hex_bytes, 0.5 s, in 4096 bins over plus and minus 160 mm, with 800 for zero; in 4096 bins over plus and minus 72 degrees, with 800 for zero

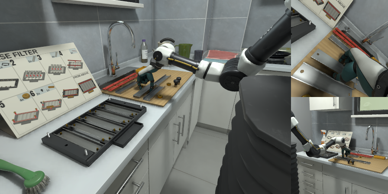R -8 330 812, 0 100 0, -88 0 47, 29, tips 15 17 124, 15 77 126, 7 44 74, -10 40 66, -21 39 60. Base. Camera 359, -1 43 91, 100 2 0

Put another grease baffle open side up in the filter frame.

800800800800800800EE880686A7FA8077847FA800800800800800800800800800800800800
